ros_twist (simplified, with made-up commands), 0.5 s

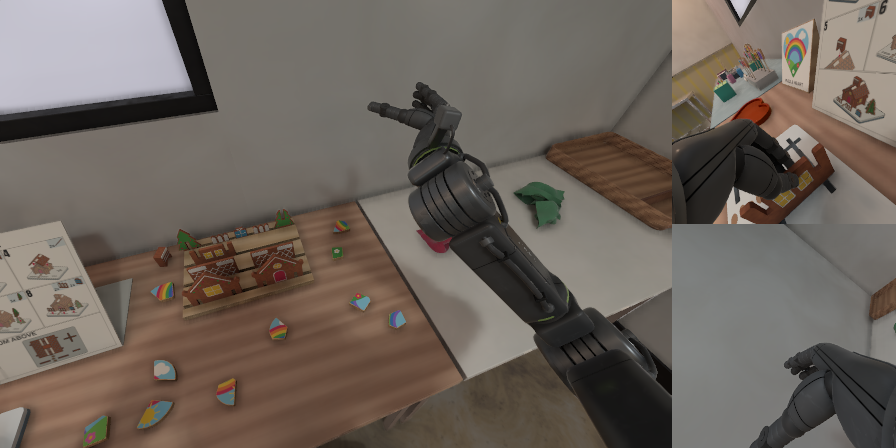R 569 -46 521, 72 69 11, 69 -72 -1, 81, tips 13 -10 103, 18 89 104, 3 90 105, -11 90 102, -24 88 86. L 96 739 81, 23 12 -97, 25 -97 -6, 3, tips 12 -31 105, 17 -47 106, 3 -46 105, -11 -43 102, -23 -43 92. Base. Camera 132 9 701, 69 6 -72, 9 -100 0

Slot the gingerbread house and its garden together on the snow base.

right_twist: {linear: {x: 0.000, y: -0.001, z: 0.000}, angular: {x: 0.00, y: 0.00, z: 0.00}}
right_gripper: {position: 0.081}
right_thumb: {thumb_x: 0.000, thumb_y: 0.000, thumb_z: 0.000}
right_index: {index_x: 0.000, index_y: 0.000, index_z: 0.000}
right_middle: {middle_x: 0.000, middle_y: 0.000, middle_z: 0.000}
right_ring: {ring_x: 0.000, ring_y: 0.000, ring_z: 0.000}
right_little: {little_x: 0.000, little_y: 0.000, little_z: 0.000}
left_twist: {linear: {x: 0.000, y: -0.001, z: -0.012}, angular: {x: 0.00, y: 0.00, z: 0.00}}
left_gripper: {position: 0.000}
left_thumb: {thumb_x: 0.000, thumb_y: 0.000, thumb_z: 0.000}
left_index: {index_x: 0.000, index_y: 0.000, index_z: 0.000}
left_middle: {middle_x: 0.000, middle_y: 0.000, middle_z: 0.000}
left_ring: {ring_x: 0.000, ring_y: 0.000, ring_z: 0.000}
left_little: {little_x: 0.000, little_y: 0.000, little_z: 0.000}
cmd_vel: {linear: {x: 0.000, y: 0.000}, angular: {z: 0.000}}
